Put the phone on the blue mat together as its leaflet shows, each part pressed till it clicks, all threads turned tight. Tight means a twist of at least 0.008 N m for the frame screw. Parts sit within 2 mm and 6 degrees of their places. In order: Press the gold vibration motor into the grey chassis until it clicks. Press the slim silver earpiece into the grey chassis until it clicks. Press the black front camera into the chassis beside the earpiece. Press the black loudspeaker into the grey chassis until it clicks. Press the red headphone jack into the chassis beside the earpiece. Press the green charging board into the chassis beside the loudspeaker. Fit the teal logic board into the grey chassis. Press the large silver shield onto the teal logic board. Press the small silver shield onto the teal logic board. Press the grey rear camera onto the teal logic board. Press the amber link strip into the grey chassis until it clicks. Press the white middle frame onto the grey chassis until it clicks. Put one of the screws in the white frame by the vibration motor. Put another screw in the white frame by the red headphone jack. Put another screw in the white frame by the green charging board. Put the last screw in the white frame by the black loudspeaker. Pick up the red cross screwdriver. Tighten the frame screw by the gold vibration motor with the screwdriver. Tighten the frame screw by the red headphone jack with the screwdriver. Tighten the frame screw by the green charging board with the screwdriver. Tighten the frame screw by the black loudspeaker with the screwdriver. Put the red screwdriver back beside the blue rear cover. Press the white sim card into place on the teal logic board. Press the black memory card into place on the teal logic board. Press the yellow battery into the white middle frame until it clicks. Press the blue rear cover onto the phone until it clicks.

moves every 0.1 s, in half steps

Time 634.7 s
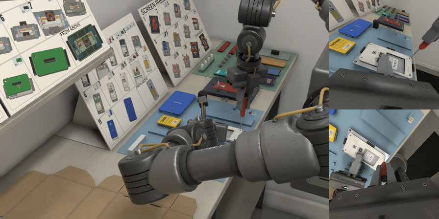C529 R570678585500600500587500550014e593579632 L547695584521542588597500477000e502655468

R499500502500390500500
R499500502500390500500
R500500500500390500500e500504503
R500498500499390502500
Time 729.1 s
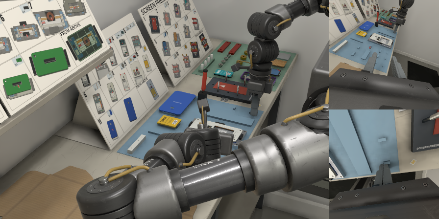C529 R585702618498600493537507592000e635608648 L542667526520544588597500477040e490633413

R504502501 L502500501
hold
R506498499
R505492497503500500500
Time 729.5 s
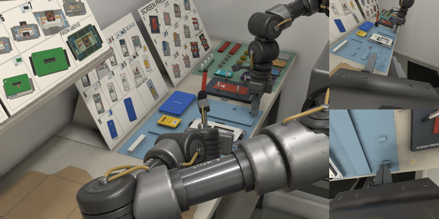C529 R586702618498600493537507593000e636608648 L542667526520544588597500477040e490633414

R507484498507510498500
R505476507511530496500
R504478517508554496500
R504488527504574498500
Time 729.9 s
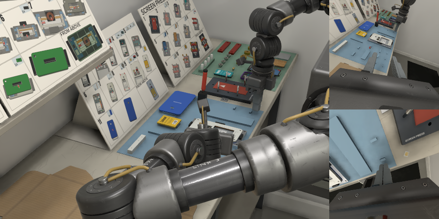C529 R587698620499600500561501579000e636606648 L542667526520544588597500477040e490633414

R508498535501588498500e523498501
R509502536498592499500e524500499
R509500536500594500500e523500498
R508500535500594500500
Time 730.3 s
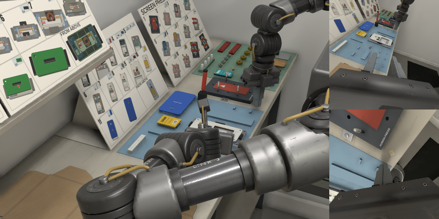C529 R589698627499600500597501525000e641606648 L542667526520544588597500477040e490633414

R508500535500594500500
R508502535500592500500
R506502536502594501500
R508502535502594501500
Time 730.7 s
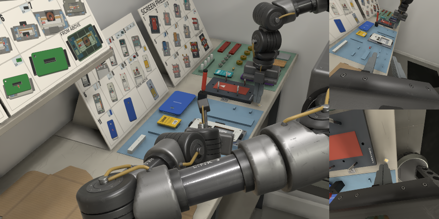C529 R590698635499600501591502459000e645608647 L542667526520544588597500477040e490633414

R507500532500586500500e514498499
R507500529500576500500e507494498
R502500523500560500500e507498501
R503500515500542500500
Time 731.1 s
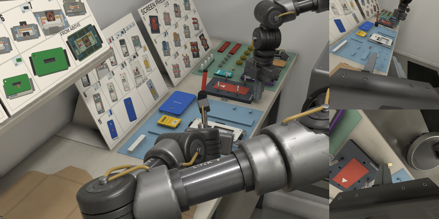C529 R591698640499600501560501420000e647607647 L542667526520544588597500477040e490633414

R504500508500524500500
hold
R500500500
hold
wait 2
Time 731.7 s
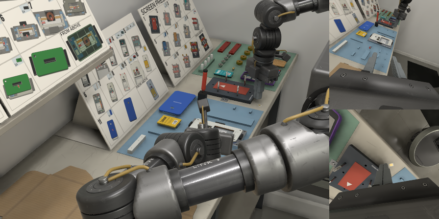C529 R592698641499600501555502416000e648608647 L542667526520544588597500477040e490633414

R500502497
R498506496
R497514497
R500518500501502498500
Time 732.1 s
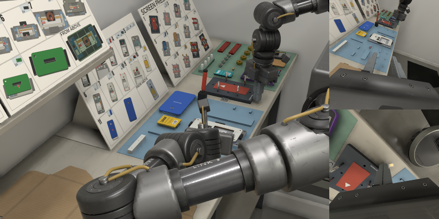C529 R591700640499600501555502416000e647608647 L542667526520544588597500477040e490633414

R500516500
R500510500
R500508500
R501506498
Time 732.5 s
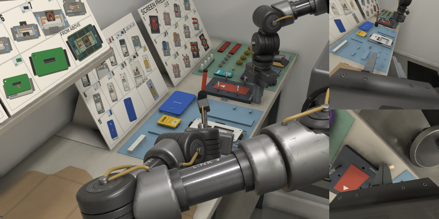C529 R591703640500600502554502416000e646609647 L542667526520544588597500477040e490633414

hold
R500502500
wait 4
R500500497
R499500494500498500500
R499502494500492500500
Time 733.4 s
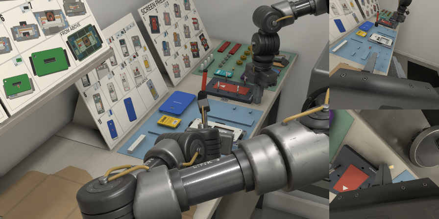C529 R591703640500600502555502416000e646609647 L542667526520544588597500477040e490633414

R501502493499486502500
R501502493499482502500
R501500493500480500500
R499500494500480500500
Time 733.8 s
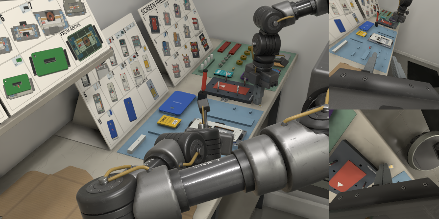C529 R591703639499600501564502423000e646609647 L542667526520544588597500477040e490633414

R499500494500480500500
R501500496500480500500
R501502496500478500500
R501500496500478500500
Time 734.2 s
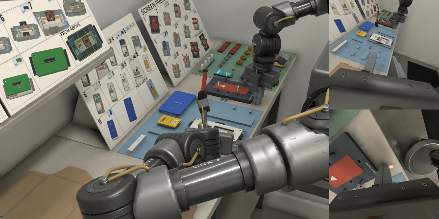C529 R591703638499600501575502434000e646609647 L542667526520544588597500477040e490633414

R502500494500480500500
R502502494500480500500
R502500494500480500500
R502500494500480500500
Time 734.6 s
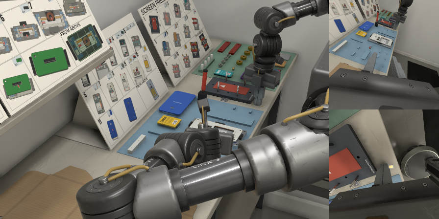C529 R592703637499600501584502445000e647609647 L542667526520544588597500477040e490633414

R501502496500480500500
R501500496500480500500
R504500495500480500500e501496498
hold
